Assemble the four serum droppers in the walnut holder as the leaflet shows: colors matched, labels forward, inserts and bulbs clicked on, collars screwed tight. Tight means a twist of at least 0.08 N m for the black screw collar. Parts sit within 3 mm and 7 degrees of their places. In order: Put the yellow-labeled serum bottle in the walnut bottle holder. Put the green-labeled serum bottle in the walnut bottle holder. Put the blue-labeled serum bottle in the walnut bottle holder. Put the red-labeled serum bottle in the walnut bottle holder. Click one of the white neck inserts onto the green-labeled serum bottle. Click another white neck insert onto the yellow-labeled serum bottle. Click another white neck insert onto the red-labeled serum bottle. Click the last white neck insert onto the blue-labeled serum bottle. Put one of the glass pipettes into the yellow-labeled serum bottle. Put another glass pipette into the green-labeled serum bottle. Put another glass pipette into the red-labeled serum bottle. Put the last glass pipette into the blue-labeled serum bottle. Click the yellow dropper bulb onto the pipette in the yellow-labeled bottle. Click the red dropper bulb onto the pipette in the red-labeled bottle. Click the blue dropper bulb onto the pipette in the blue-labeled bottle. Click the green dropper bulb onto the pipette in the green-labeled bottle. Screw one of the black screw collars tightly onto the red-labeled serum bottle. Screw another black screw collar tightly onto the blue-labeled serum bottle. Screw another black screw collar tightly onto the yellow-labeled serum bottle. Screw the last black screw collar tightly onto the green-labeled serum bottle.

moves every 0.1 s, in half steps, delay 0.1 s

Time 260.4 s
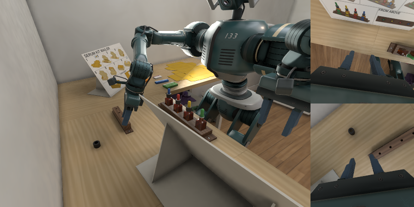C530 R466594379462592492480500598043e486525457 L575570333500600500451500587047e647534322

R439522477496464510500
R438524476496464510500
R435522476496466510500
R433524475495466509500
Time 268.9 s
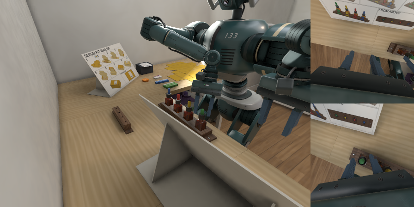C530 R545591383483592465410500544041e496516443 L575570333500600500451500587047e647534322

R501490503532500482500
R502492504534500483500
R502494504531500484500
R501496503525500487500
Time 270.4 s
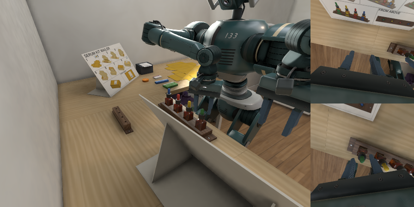C530 R545590384500600500410500544041e497520441 L575570333500600500451500587047e647534322

R501524498
R500518500
R500512500
R500506500
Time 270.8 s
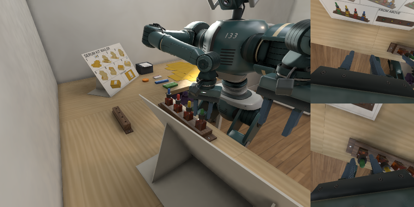C530 R545594384500600500410500544041e497523440 L575570333500600500451500587047e647534322

hold
hold
R500500500500500500473
hold
hold
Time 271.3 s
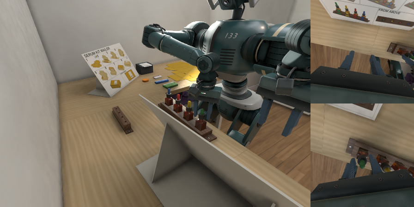C530 R545595384500600500410500544035e497523440 L575570333500600500451500587047e647534322

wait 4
R500502500
hold
R500504500
hold
hold
R500504500500536500500
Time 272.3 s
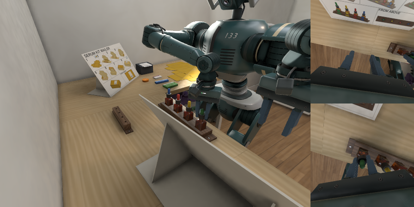C530 R545595384500600500410500544024e497523440 L575570333500600500451500587047e647534322

R500504500501574498500
R500504500501596498500e506484499
R500504500498606499500
R500504500498610499500
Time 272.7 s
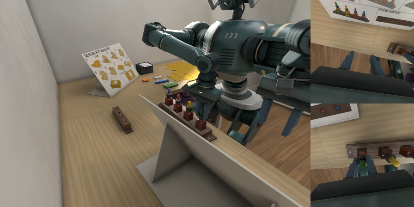C530 R545595384500600500446500584024e498521440 L575570333500600500451500587047e647534322

R500504500498610499500
R501504498500610500500
R501504498500610500500
R501504498498610499500
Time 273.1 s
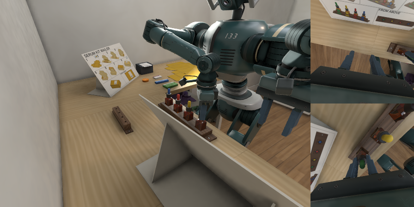C530 R545595384499600501525499597024e499518439 L575570333500600500451500587047e647534322

R501504498498610499500
R500504500498610499500
R501502498498610499500e510476499
R501502498498610499500
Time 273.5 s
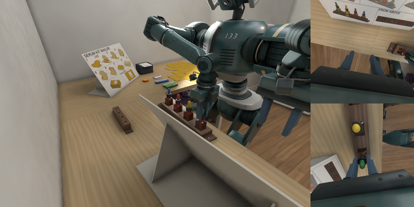C530 R545595384500600501588500548024e500515439 L575570333500600500451500587047e647534322

R501502498498610499500
R501502498498610499500
R501502498500610500500
R501502498500610500500
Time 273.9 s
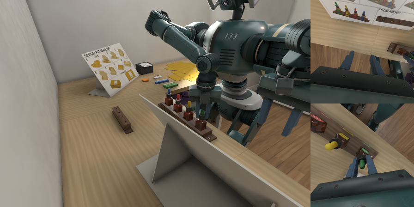C530 R545595384500600500595500468024e503510439 L575570333500600500451500587047e647534321

R501502498500608500500
R500502500498608499500e521468496
R501502498498608499500
R501502498500608500500
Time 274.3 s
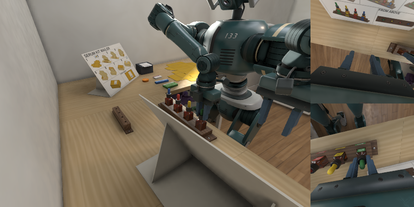C530 R545596384500600500542500409024e506505438 L575570333500600500451500587047e647534322

R501502498500608500500
R501502498498600499500
R501502498498586499510
R501502498498552499500
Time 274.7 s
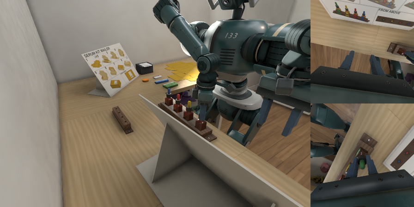C530 R545596384500600500467500406024e512499437 L575570333500600500451500587047e647534322

R500502500500518500500
hold
R500498500500494500500
R500498500500464500500
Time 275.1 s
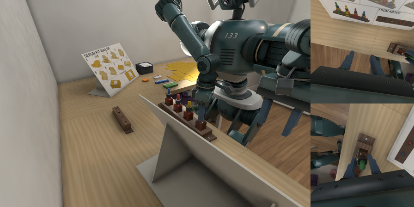C530 R545596384500600500453500412034e514497437 L575570333500600500451500587047e647534322

R500500500500432500500
R500502500500412500500
R498500499499402502500
R498500499499398502500
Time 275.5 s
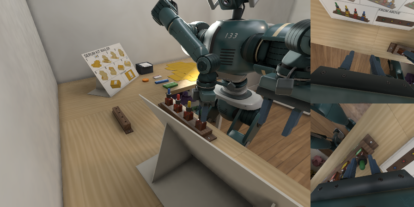C530 R545596384500600500504500400034e510500437 L575570333500600500451500587047e647534322

R499500502502396501500
R499500502502396501500
R500500500500396500500
R500502500500396500500
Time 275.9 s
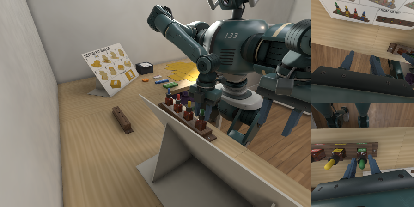C530 R545596384500600500573500432034e505506438 L575570333500600500451500587047e647534322

R500502500500398500500
R500500500500398500500
R500500500499396502500
R499500502499396502500
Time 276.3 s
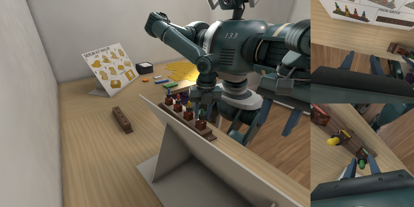C530 R545596384500600500600500502034e502512439 L575570333500600500451500587047e647534322

R500500500500396500500
R500500500500396500500
R500502500500398500500
R500500500502398501500
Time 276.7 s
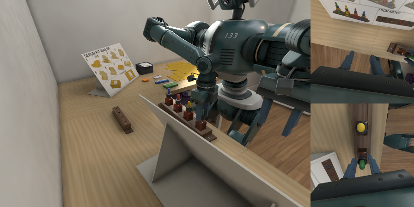C530 R545596384500600500569500572034e500516439 L575570333500600500451500587047e647534322

R500500500502396501500e497510501
R500500500500396500500
R500500500500396500500
R500500500500396500500
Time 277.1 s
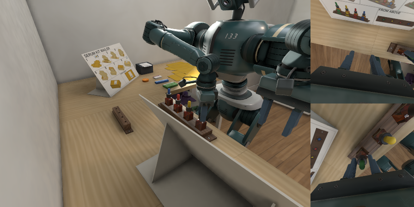C530 R545596384500600500499500600034e499519439 L575570332500600500451500587047e647534322

R500502500500396500500
R500500500500398500500
R500500500500398500500
R498500499499396502500e496506502
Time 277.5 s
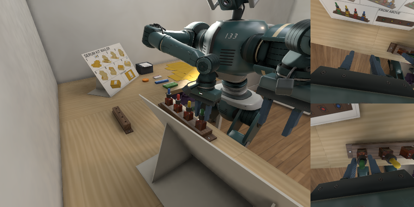C530 R545596384500600500429500571034e497523440 L575570333500600500451500587047e647534322

R498502499499396502500
R499502502502396501500
R500500500502398501500
R500498500500406500500
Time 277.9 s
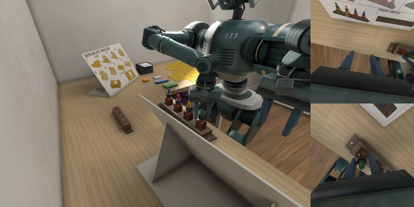C530 R545596384500600500400500500034e497525440 L575570333500600500451500587047e647534322

R500500500500418500500
R500502500500450500500
hold
hold
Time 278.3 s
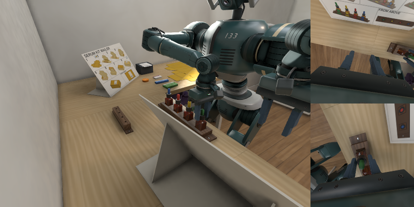C530 R545596384500600500411500454034e496527440 L575570333500600500451500587047e647534322

R502500501500500500480
hold
hold
hold
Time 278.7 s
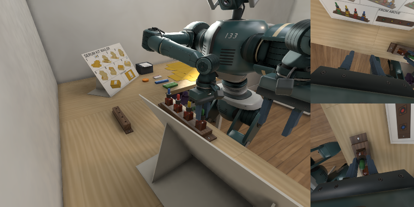C530 R545596384500600500412500453025e496527440 L575570333500600500451500587047e647534322

hold
hold
R500500500500536500500
R500500500500572500500
R498500499500590500500e503486499
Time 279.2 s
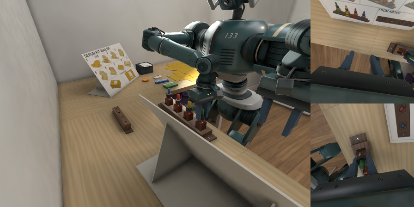C530 R545596384500600500407500463025e496527440 L575570333500600500451500587047e647534322

R498500499500598500500
R498500499500602500500
R498500499500604500500
R498500499500604500500
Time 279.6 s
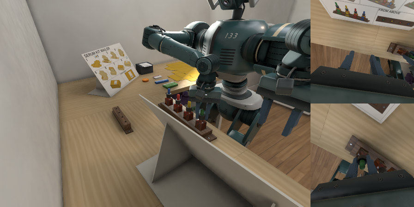C530 R545596384500600500406500533025e497524440 L575570333500600500451500587047e647534322

R498500499499604502500
R500500500499604502500e506482499
R500500500499604502500
R500500500500604500500
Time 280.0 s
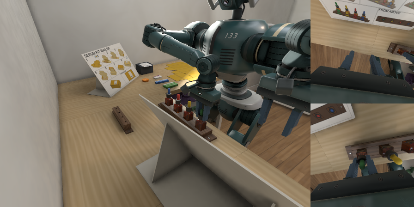C530 R545596384500600500456500590025e498522439 L575570333500600500451500587047e647534322

R498500499500604500500
R498500499500604500500
R500500500499604502500
R500500500499604502500e507476500
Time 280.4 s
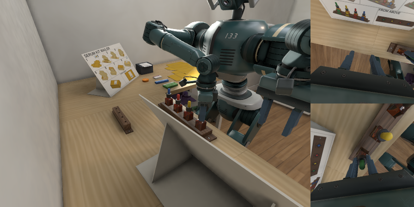C530 R545596384500600501532499595025e499519439 L575570333500600500451500587047e647534322

R500498500498602499500
R500498500498602499500
R500500500500604500500
R500500500500604500500
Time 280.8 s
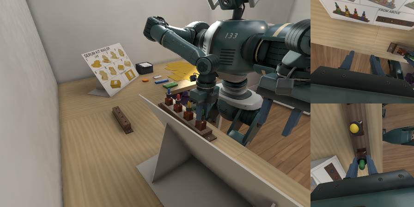C530 R545596384500600500589500546025e500515439 L575570333500600500451500587047e647534322

R500500500500604500500
R501500498500604500500e514476497
R501500498500604500500
R501498498498604499500
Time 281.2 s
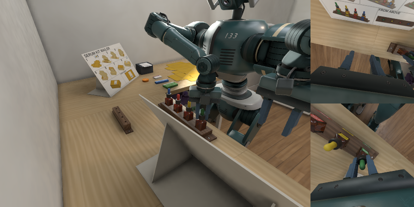C530 R545597384500600501595500470025e502511438 L575570333500600500451500587047e647534322

R501498498498602499500
R501500498500602500500
R501500498500604500500
R501500498498604499500e523468498
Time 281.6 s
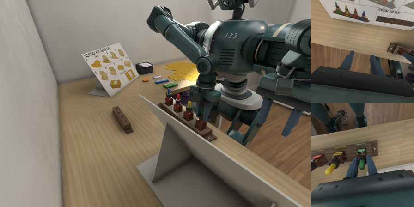C530 R545597384500600500547500412025e506506438 L575570333500600500451500587047e647534322

R501500498498602499500
R501498498498594499500
R501498498498582499510
R501498498498550499500
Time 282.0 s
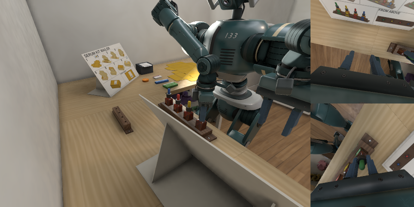C530 R545597384500600500474500403025e511500437 L575570333500600500451500587047e647534322

hold
hold
hold
hold
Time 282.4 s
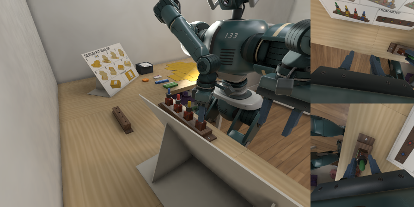C530 R545597384500600500453500412035e512498437 L575570333500600500451500587047e647534322

R500500500500466500500
R500502500500430500500
R499502502502410501500
R500500500500402500500
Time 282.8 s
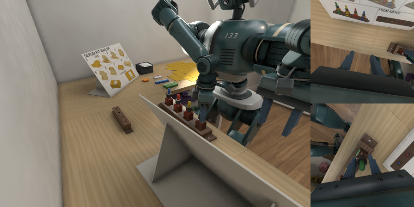C530 R545597384500600500485500401035e510501437 L575570333500600500451500587047e647534322

R500500500500398500500
R499500502499396502500
R497500501499396502500
R500500500500396500500
